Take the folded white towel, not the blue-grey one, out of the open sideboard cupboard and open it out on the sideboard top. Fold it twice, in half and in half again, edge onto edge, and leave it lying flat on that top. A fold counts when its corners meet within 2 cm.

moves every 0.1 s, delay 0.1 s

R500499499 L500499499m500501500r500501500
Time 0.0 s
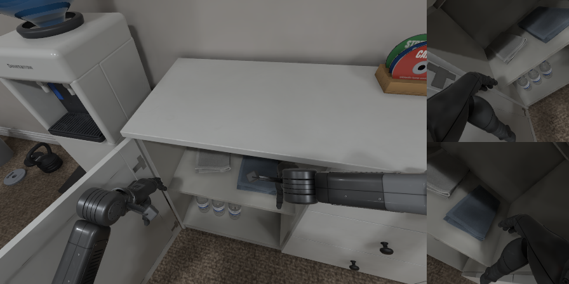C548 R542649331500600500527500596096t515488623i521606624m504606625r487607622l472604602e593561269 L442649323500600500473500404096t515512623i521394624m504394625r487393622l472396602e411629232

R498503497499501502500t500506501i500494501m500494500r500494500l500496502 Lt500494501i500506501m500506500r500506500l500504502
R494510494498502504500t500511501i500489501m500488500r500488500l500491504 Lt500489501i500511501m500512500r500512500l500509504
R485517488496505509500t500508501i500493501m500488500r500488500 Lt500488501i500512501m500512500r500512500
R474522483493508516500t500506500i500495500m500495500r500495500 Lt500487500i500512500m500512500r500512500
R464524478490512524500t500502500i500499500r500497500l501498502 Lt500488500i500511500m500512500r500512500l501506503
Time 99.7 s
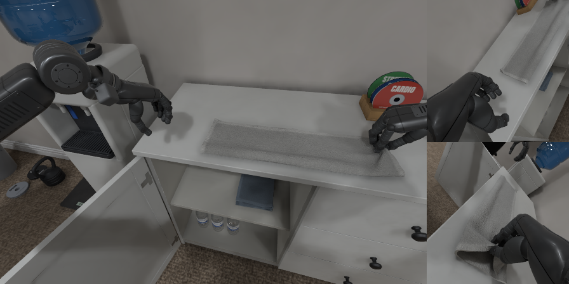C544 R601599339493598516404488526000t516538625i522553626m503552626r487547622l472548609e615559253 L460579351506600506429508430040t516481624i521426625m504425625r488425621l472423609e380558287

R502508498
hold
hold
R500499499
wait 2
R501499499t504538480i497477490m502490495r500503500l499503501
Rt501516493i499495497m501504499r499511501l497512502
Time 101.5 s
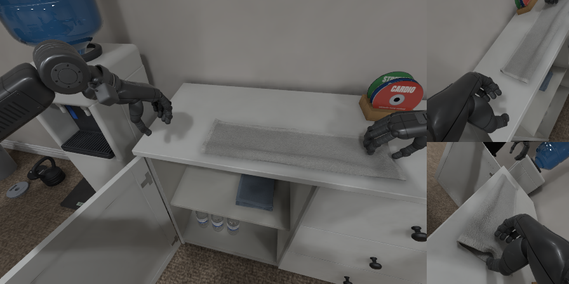C544 R604602338491598517404487526045t515516624i521577625m504577625r487577621l473580609e615562253 L460579351506600506429508430040t516481624i521426625m504425625r488425621l472423609e380558287

R503498499500500501500
R503498499
R502498498
R501499498
R501499498
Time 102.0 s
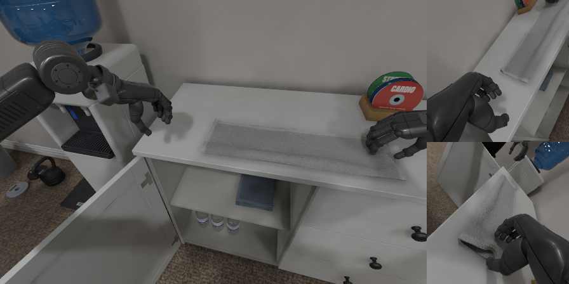C544 R605602338490598517405486526045t515516624i521577625m504576625r487577621l473580609e615562253 L460579351506600506429508430040t516481624i521426625m504425625r488425621l472423609e380558287

hold
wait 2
R501501499
R502503498
R502504498
R501503499
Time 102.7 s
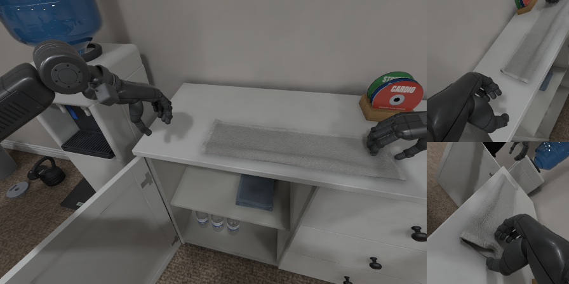C544 R606603338490598517405486526045t515516624i521577625m504576625r487577621l473580609e615562253 L460579351506600506429508430040t516481624i521426625m504425625r488425621l472423609e380558287

R500502499
hold
hold
R499502499t500505500i500495500m500496500r500495500l500495500
R497501500500500500500
R496501500i500495500m500496500r500495500l500495500
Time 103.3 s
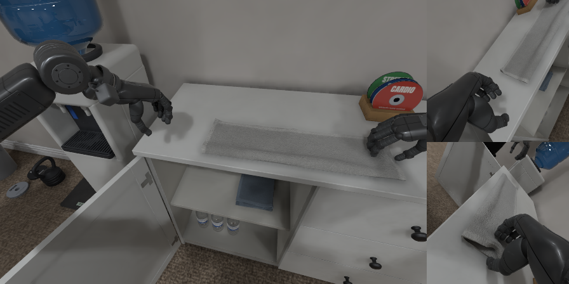C544 R606603338490598517405486526044t515517624i521576625m504576625r487576622l473579609e615562253 L460579351506600506429508430040t516481624i521426625m504425625r488425621l472423609e381558287

R496501500500500501500t500504500i500495500m500496500r500495500l500495500
R496501499500500502500t500504500i500495500m500496500r500495500l500495500
R496501499501500503500i500495500m500496500r500495500l500495500
R496501500501500503500t501505500i500495500m500496500r500495500l500495500
R497501500501500504500t501505500i500495500m500496500r500495500l500495500
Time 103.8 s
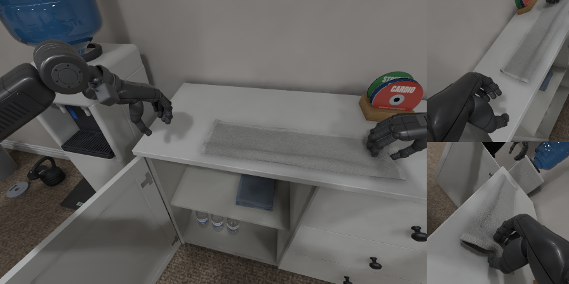C544 R604603338489598517405484527031t514522624i521568625m504569625r487567621l473570609e615563253 L460579351506600506429508430040t516481624i521426625m504425625r488425621l472423609e380558287

R496501500501500504500t501505500i500495500m500496500r500495500l500495500
R496501499501500504500t501505500i500495500m500496500r500495500l500495500
R497502499501500505500t501505500i500495500m500496500r500495500l500495500
R497502499501500506500t501505500i500495500m500496500r500495500l500495500
R496502500501500505500t501506500i500494500m500496500r500495500l500495500
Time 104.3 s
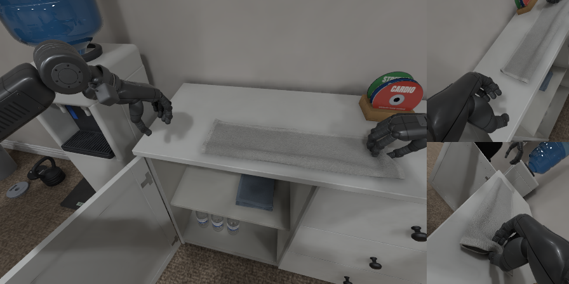C544 R603603339483597519406478527019t514527624i521561626m504563625r487560622l473562609e615564253 L460579351506600506429508430040t516481624i521426625m504425625r488425621l472423609e380558287

R496502500501499504500t501506500i500494500m500496501r500495500l500495500
R496502500t501505500i500494500m500496500r500495500l500495500
R496501499t501505500i500493499m500495500r500495500l500495500
R496501499500500501500t501506500i500492499m500494500r500495500l500495500
Rt501507500i500493498m500495500r500495500l500495500e500498501
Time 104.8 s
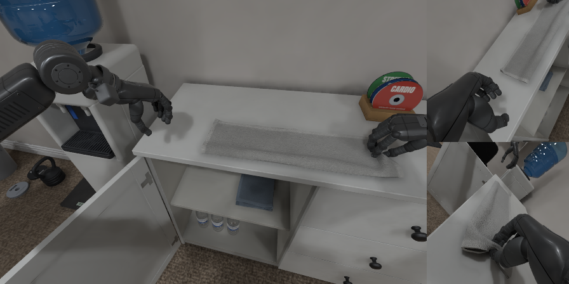C544 R601603339478595521407473526007t514533625i521554626m504557625r487552622l473554609e614566253 L460579351506600506429508430040t516481624i521426625m504425625r488425621l472423609e380558287

Rt501503499m500494499l500496500
Ri500497499m500493499
Rt501506498m500495499
R499499499500500499500t502524493i499490496m500496497
R497492500499500498500t505538484i498483492m501493494
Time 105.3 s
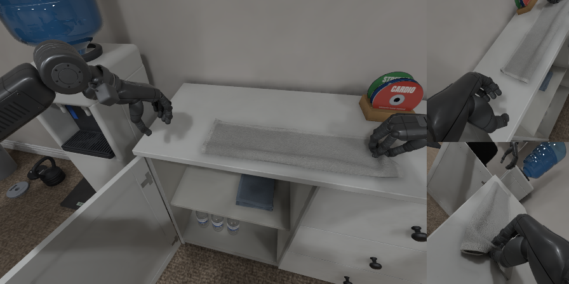C544 R601603339477595521407472526004t514531625i521550625m504551626r487547622l473549609e615565253 L460579351506600506429508430040t516481624i521426625m504425625r488425621l472423609e381558287

R493481501499500496500t506547476i497477488m501489493
R490470501498500493500t506543478i497478489m501490494
R490467501498500492500t504534485i498481492m501492496
R492473500499500494500t503526490i499485494m502494497
R495483500499500497500t502524491i498487494m501495497
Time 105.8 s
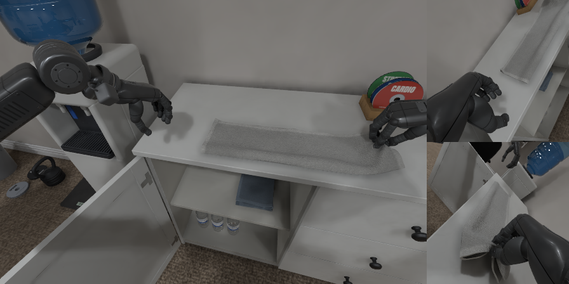C544 R598593340486597518405481526001t515535625i522551626m503551625r487547622l473549609e615559253 L460579351506600506429508430040t516481624i521426625m504425625r488425621l472423609e380558287

Rm501494498
hold
R500499499
Ri499486494
hold
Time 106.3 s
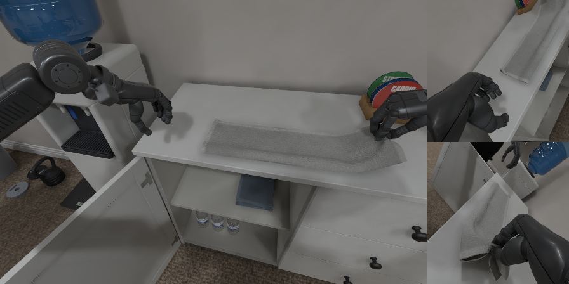C544 R597589340488598517405484527001t513536625i520552626m504552626r487547622l473549609e614557254 L460579351506600506429508430040t516481624i521426625m504425625r488425621l472423609e380558287

hold
hold
R495493500500500499500
R489485501
R479473504501500498500
R471464506500500497500e491479509
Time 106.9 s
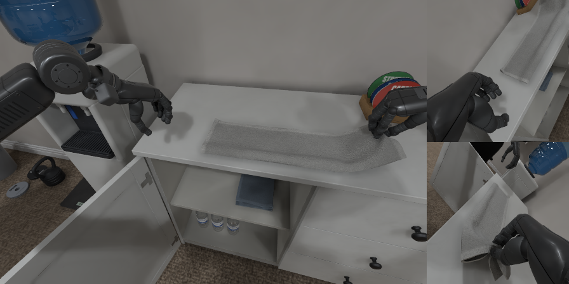C544 R595587341489598517405485527001t513536625i519552626m504552626r487547622l473549609e614555255 L460579351506600506429508430040t516481624i521426625m504425625r488425621l472423609e380558287

R465458507500500496500e487474512
R463457507500500496500e484474513
R460460508
R457465509500500498500
R453471511
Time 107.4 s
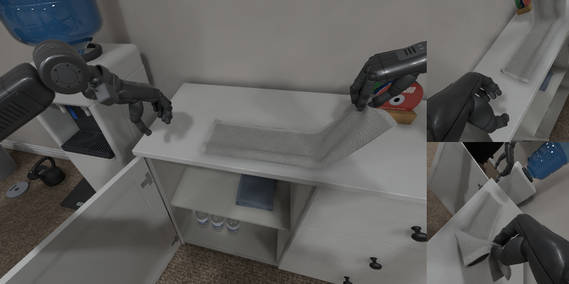C544 R578567345495598517404490527001t513536625i519552626m504552626r487547622l473549609e608544260 L460579351506600506429508430040t516481624i521426625m504425625r488425621l472423609e380558287

R450475511
R449482511e472487518
R449488511e471489517
R449500512e471496517
R448509512e472502516
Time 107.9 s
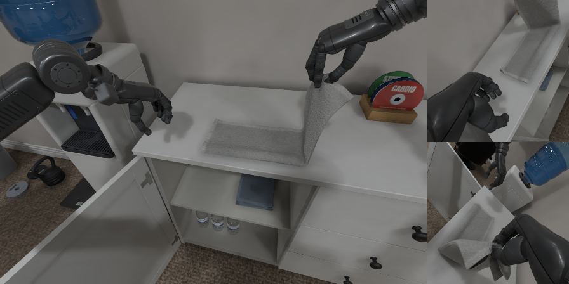C544 R553557352496599517404491527001t513536625i519552626m504552626r487547622l473549609e595537269 L460579351506600506429508430040t516481624i521426625m504425625r488425621l472423609e381558287

R449519511e473507516
R452522511e473509515
R455528510
R457533509
R460535508
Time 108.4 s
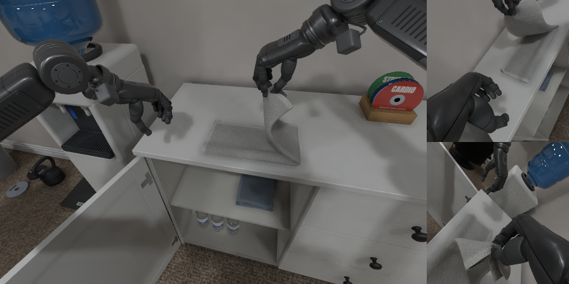C544 R527566358496599517404491527001t513536625i519552626m504552626r487547622l473549609e581540277 L460579351506600506429508430040t516481624i521426625m504425625r488425621l472423609e381558287

R463534507
R469533506
R474531505
R478528504e480512505
R481526503
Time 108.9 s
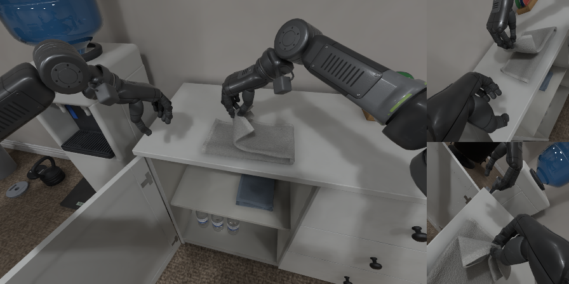C544 R510584363496598517404491527001t513536625i519552626m504552626r487547622l473549609e570549283 L460579351506600506429508430040t516481624i521426625m504425625r488425621l472423609e381558287

R483525503
R484524503
R488518502
R492511500
R497504499
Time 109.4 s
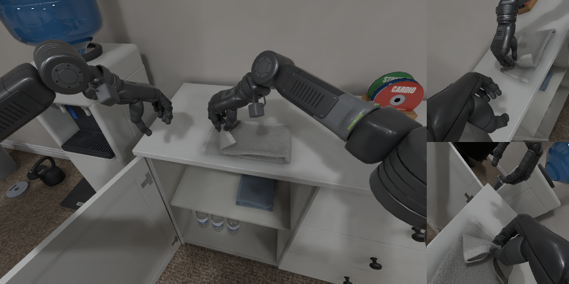C544 R501597365496598517404491526001t513536625i519552626m504552626r487547622l473549609e561555284 L461580351506600506429508430040t516481624i521426625m504425625r488425621l472423609e381558287

hold
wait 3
R501499498
hold
hold
R501499498t504520493i501488496m500496497r500503500l499502500
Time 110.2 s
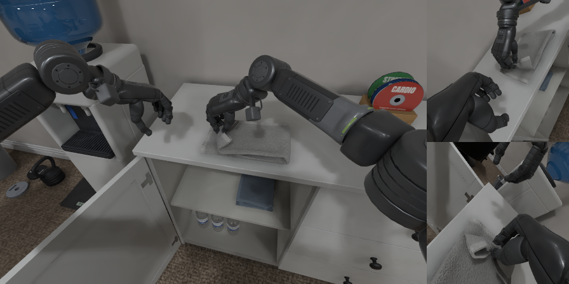C544 R500599366496598517404491527001t513536625i519552626m504552626r487547622l473549609e561556285 L461580351506600506429508430040t516481624i521426625m504425625r488425621l472423609e381558287

Rt503506497i502502500m500507499r500508500l497511501
Rt502489499i502516501m500515500r499526502l498522501
R501499498t502482499i501518499m501518500r499527501l500523500
Rt501480500i500521498m501515499r501518499l501514499
Rt500486500i500512499m500510500r501507498l501508499
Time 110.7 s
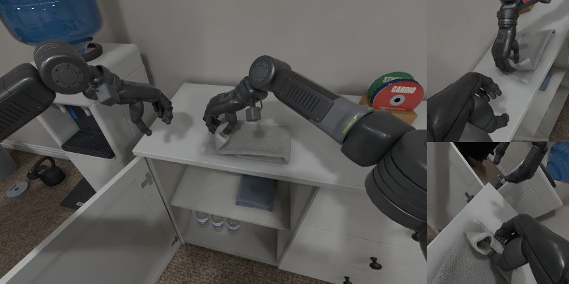C544 R500599365496598517404491527028t515524624i521567626m504568626r486573623l471572610e561556284 L461580351506600506429508430040t516481624i521426625m504425625r488425621l472423609e381558287

Rt500496500i500505500m500505500l501505499
Rt500501500
hold
hold
hold
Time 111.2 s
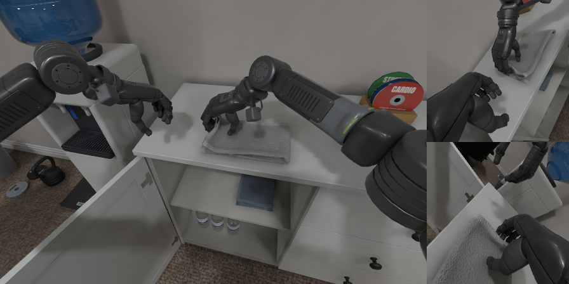C544 R500599365496598517404491527042t515518624i521575626m504575625r487576621l472578609e561556284 L461579351506600506429508430040t516481624i521426625m504425625r488425621l472423609e381558287

hold
hold
hold
R501499498
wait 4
R502498498
hold
hold
R501499499
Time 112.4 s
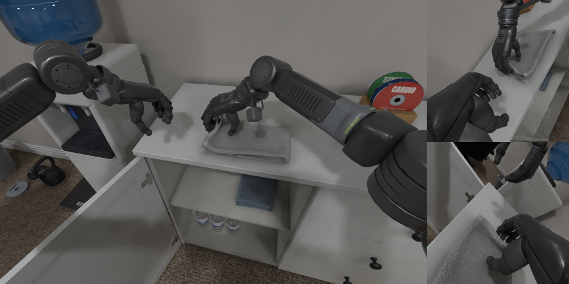C544 R500599365496598517404491527042t515518624i521575626m504575625r487576621l472578609e562556284 L461580351506600506429508430040t516481624i521426625m504425625r488425621l472423609e381558287

hold
hold
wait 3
R497499499501501501500
R494499500502502502500
R490499501502502503500
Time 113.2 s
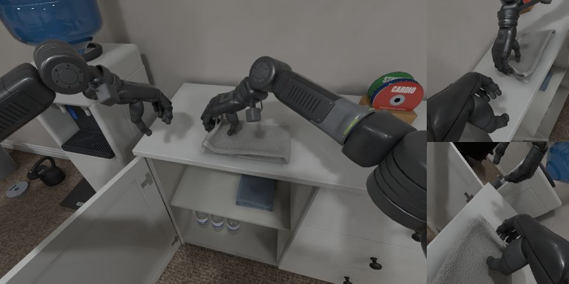C544 R500599366495598518404490527042t515518624i521575626m504575625r487576621l472578609e561556284 L461580351506600506429508430040t516481624i521426625m504425625r488425621l472423609e381558287

R488499501503502503500
R485498501503503504500
R486497502503503504500
R489491502502504503500
R492484500502505502500
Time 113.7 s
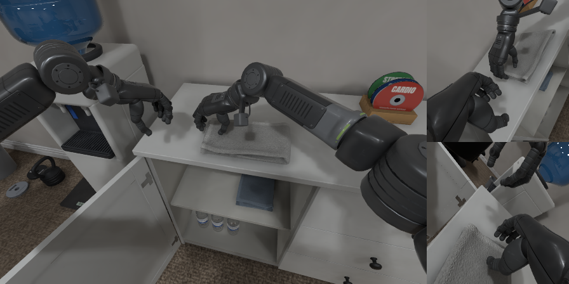C544 R493598367490597522406483531042t515518624i521575626m504575625r487576621l472578609e560558285 L461580351506600506429508430040t516481624i521426625m504425625r488425621l472423609e381558287

R497477498501505501500e502485500
R502474497500505501500e504482499
R512473493497505499500e510479497
R522474489495506498500
R534480484494505497500
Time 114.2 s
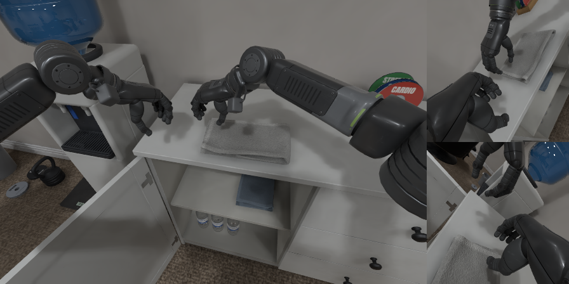C544 R494587366492597522410484540042t515518624i521575626m504575625r487576621l472578609e563550284 L461580351506600506429508430040t516481624i521426625m504425625r488425621l472423609e381558287

R541486482494504497500
R539493483495502498500
R531495486496501499500
R517498491497501499500
hold
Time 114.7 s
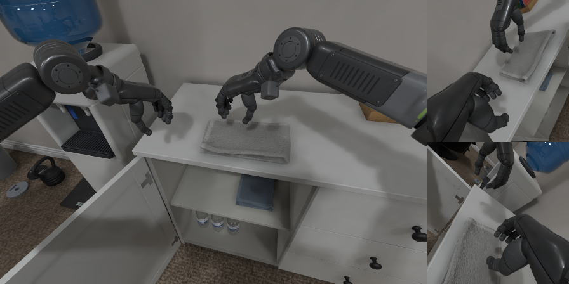C544 R511582358496599514412490546042t515518624i521575626m504575625r487576621l472578609e578545280 L460579351506600506429508430040t516481624i521426625m504425625r488425621l472423609e381558287

hold
hold
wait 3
R501498499
hold
hold
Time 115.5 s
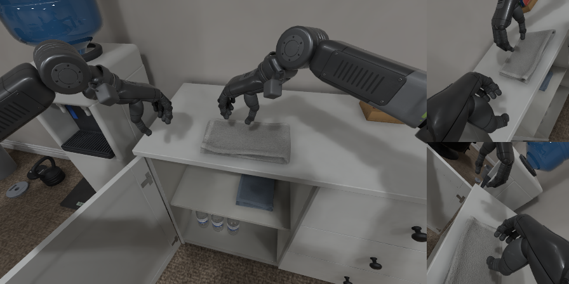C544 R512582358497599513412491546042t515518624i521575626m504575625r487576621l472578609e579545279 L460579351506600506429508430040t516481624i521426625m504425625r488425621l472423609e381558287

R501499499
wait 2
R506498496500501500500t500505500i500495500m500495500r500495500l500494500e505497497 L505501503501503500500t499503500i500498500m500498500r500498500l500498500
R514498493500502501500e513496495 L510503507501507499500
R526496489499504501500i500495500m500495500r500495500 L518506514501512498500l500498500
R535496485498506502500t500503500m500499500 L525508520502516497500t500501500
R541494483498508502500t501515497i500492498m500496499 L529510524502518497500
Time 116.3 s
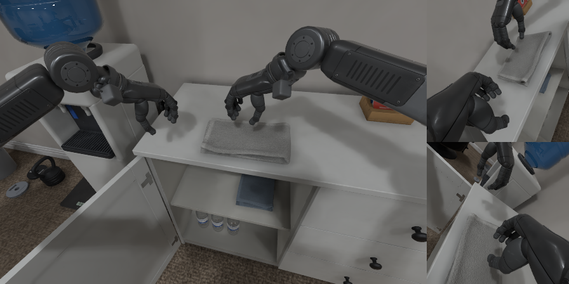C544 R517582356497599513413491549033t515523624i521570626m504570625r487571621l472572609e585543277 L464581354508599506423510437044t515483624i521424625m504423625r488423621l472421609e384559290

R542495482498508502500t500501500i500498500m500499500 L529512525502519497500
R542495481498508501500i500502500e533496477 L529512523502519497500
R541496481497507501500i500504501e530495476 L528513519502518497500
R541496481497507501500m500501500 L527514516502517498500
R540498482498507502500 L525515513502516498500
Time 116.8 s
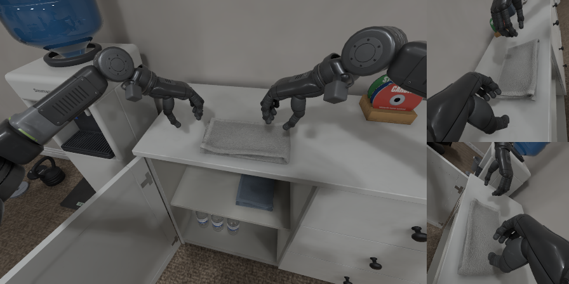C544 R535580348496599510420491560028t515526624i521568625m504569625r487570621l472572609e603542265 L478587365515599505408515463045t515483624i521424625m504423625r488423621l472421609e399565302

R539498483498508502500 L525515512501515498500
R537498484498507501500 L523514511501513499500
R528498487498505501500 L518510509501510499500
R518498491499503501500e509499489 L511506505501507499500
R508499495 L505502502
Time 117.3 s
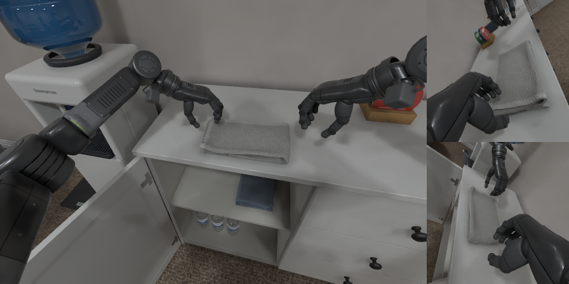C544 R556579339494600507429491570030t515524624i521569626m504569625r487570621l472572609e614543252 L491595373519598502402519490045t515483624i521424625m504423625r488423621l472421609e415568310

L501500500500501500500
hold
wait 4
R499499499
hold
R499499499
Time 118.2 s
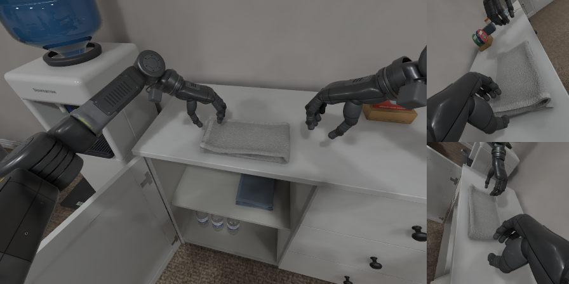C544 R558579338493600507430491571030t515524624i521569626m504569625r487570621l472572609e615542250 L492596373519598501402519493045t515483624i521424625m504423625r488423621l472421609e418568311

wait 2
L500503500
L501507502
L501511503501500499500
L501512502
L500510501500500499500
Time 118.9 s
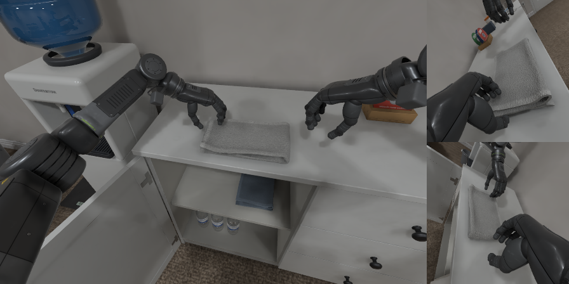C544 R557579338493600507430491571030t515524624i521569626m504569625r487570621l472572609e615542251 L492599374520598502402520493045t515483624i521424625m504423625r488423621l472421609e419570311

L500506499
L500502499
hold
hold
hold
hold
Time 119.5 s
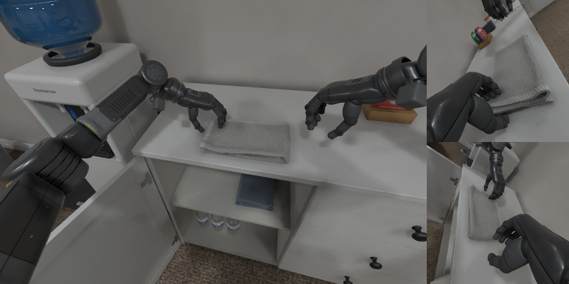C544 R557579338493600507430491571030t515524624i521569626m504569625r487570621l472572609e615542251 L493602375521598501402521493045t515483624i521424625m504423625r488423621l472421609e419572310

Li500499500
L501499499i500499501m499500500
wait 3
L501499499500500499500t500497500i500504500m500502500r500502500l500503500
L502499499500500498500t500495500i500506499m501505500r500505500l500505500
L502500499501500498500l500505500
L502500499501500498500t500496500m500504500
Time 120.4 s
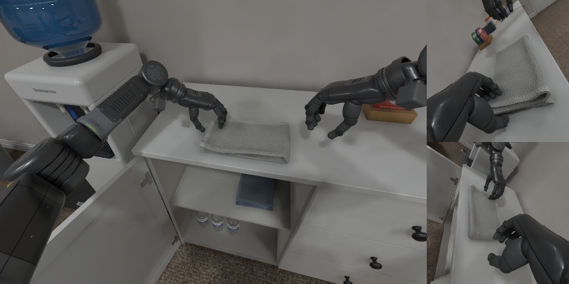C544 R557579338493600507430491571030t515524624i521569626m504569625r487570621l472572609e615542251 L493602375522598501403522493040t515481624i521426626m504425625r488425621l472424609e419572310

L501499499500500499500t501487498i500508499r500506500l500505500
L502498499499500502500t502473492i499516497m500506498l500505500
L503497499499500509500t503467487i499520494m500509497r500506500l500505500e510486505
L503496498499500513500t502481493i500513496m500508498r500505500l500505500
L501496499500500510500t500498500i500506499m500504500r500505500l500505500
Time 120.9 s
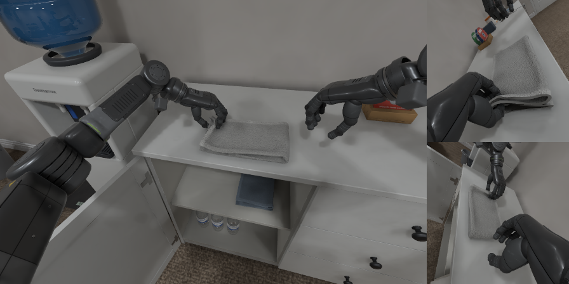C544 R557579338493600507430491571030t515524624i521569626m504569625r487570621l472572609e615542251 L494602375522598501403522493011t516461620i520438624m504432624r488432621l472430609e421571311

L500498499t500503502i500504500m500501501r500505500l501505500
L499499499500500501500t499505502i500503500m500500501r500504500l501505500
Lt499505502i500502500m500500501r500504500
L500499499t499505502i500501500l500503500
Lt500505502i500500501
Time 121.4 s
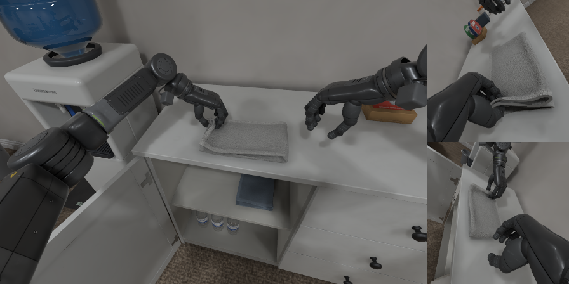C544 R557579338493600507430491571030t515524624i521569626m504569625r487570621l472572609e615542251 L494601375510599501401510493009t516463621i521440624m504437624r488439622l473438609e423567312

L500499499r500502500
Lt500503501m500499501
Li500499500r500502500l500501500
Lm500500501
hold
Lt501492498i500504499m500502499
L501499499t502479493i500511497m500505498
L502499499t504468485i499517493m500509496
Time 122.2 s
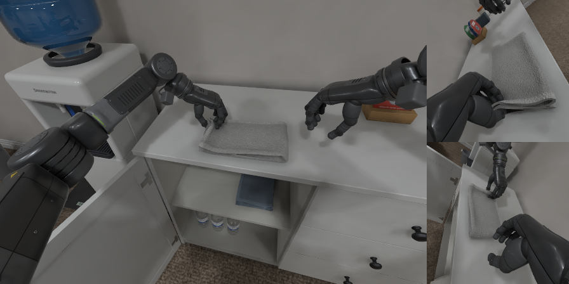C544 R557579338493600507430491571030t515524624i521569626m504569625r487570621l472572609e615542251 L494601375510599501401510493009t516464623i521442624m504438624r488442622l472441609e423567312

L503499499t504470484i499518492m501509496r500502500l500501500
L503499499i499519492m501508498r500502500l500502500
L503499499t504472485r500502500
Lt503471485i498520492m500508498r500502500l500502500
L501500499t503470484i497521491m500508497r500502500l500503500
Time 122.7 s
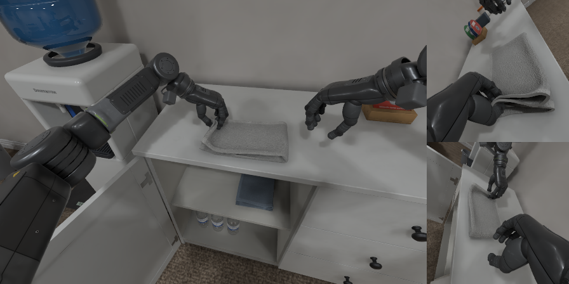C544 R557579338493600507430491571030t515524624i521569626m504569625r487570621l472572609e615542251 L496601375510599501401510493001t517458621i522442625m505443624r488445622l472443609e424567313

Li498522491m500509497r500502500
Lt504469483i499523490m500509496r500503500l500503500
L500499499t503469483m500509496
Li494522490m501509496r500502500l500502500
Lt503468482i495523490
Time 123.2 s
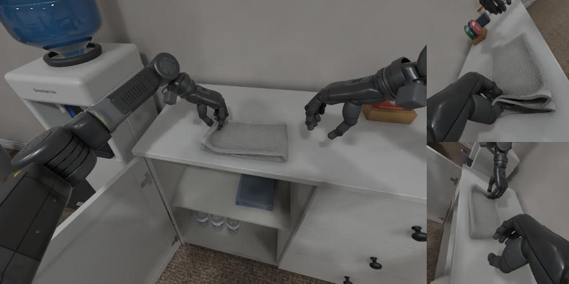C544 R557579338493600507430491571030t515524624i521569626m504569625r487570621l472572609e615542251 L496601375510599501401510493000t518458622i524443626m504445624r488448622l472447609e424567313

Lm501509496
Li498525489r500501500
Lr500502500l500501500
L500499499m501509496
L501495499t504468482
L502489498
L505481498m500510496
